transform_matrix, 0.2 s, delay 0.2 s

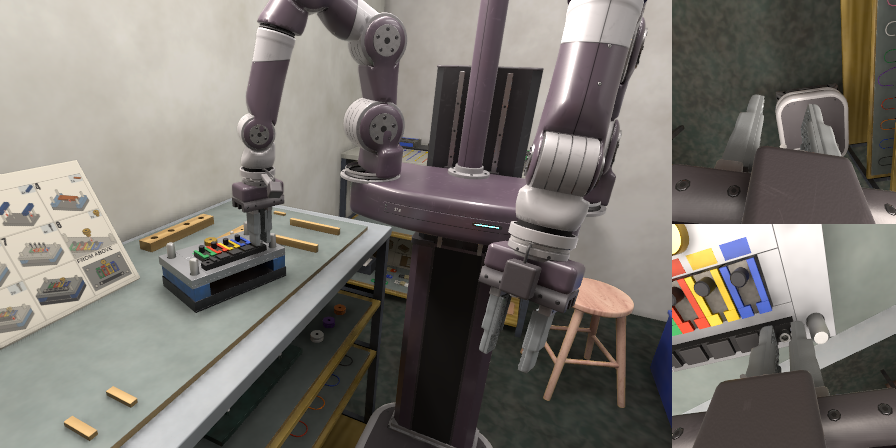R 222 -370 112, -1 -1 -100, -92 39 1, 14. L 424 134 149, 21 -6 -98, -32 -95 -1, 36. Base. Camera 880 113 462, -84 -39 -36, -43 90 3
right matrix: -0.389 -0.921 -0.011 0.222 -0.921 0.389 -0.011 -0.370 0.014 0.006 -1.000 0.112; gripper: 0.014
left matrix: 0.925 -0.316 0.210 0.424 -0.310 -0.949 -0.064 0.134 0.219 -0.006 -0.976 0.149; gripper: 0.036
base: 0.000 0.000 0.000

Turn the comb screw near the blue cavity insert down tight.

right matrix: 0.522 -0.853 -0.005 0.222 -0.853 -0.522 -0.012 -0.371 0.008 0.011 -1.000 0.112
left matrix: 0.925 -0.316 0.210 0.423 -0.310 -0.949 -0.064 0.134 0.219 -0.006 -0.976 0.149
